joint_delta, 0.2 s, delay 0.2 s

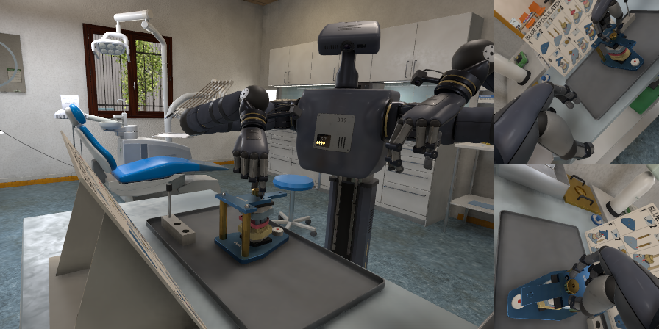R joints 83 30 -74 112 63 -76 44, 504 -1 144, 1 1 -100, 79 61 1, 14, tips 8 26 125, 24 67 126, 7 45 69, -10 41 63, -22 41 56. L joints 91 86 -62 133 98 -76 20, 389 279 227, 0 0 -100, -87 50 0, 68, tips 15 -5 125, 24 -88 125, 6 -88 126, -10 -40 66, -22 -39 59. Torso joints 654. Camera 1031 389 330, -76 -61 -20, -63 77 3

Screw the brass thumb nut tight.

R500500500500500500500486t504521497i500479494m500500499r500500500l500500500 L500500500500500500500501t500500500i500500500m500499500r500500500l500500499
